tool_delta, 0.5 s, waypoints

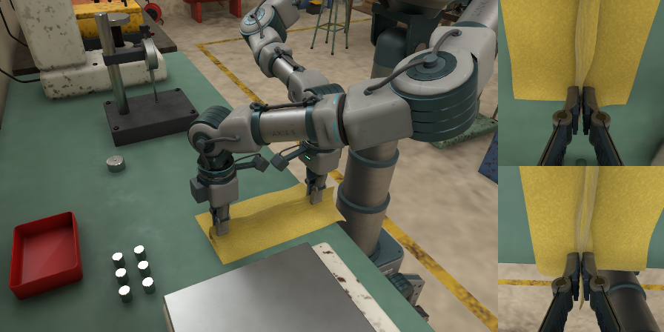R 136 523 596, 1 100 -1, -48 1 88, 2. L -61 523 507, -1 100 0, 48 0 -88, 3. Base. Camera 560, -1 60 80, 100 1 0

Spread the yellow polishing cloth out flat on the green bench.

R500504507499500500498 L499496507500500500497 B500500500
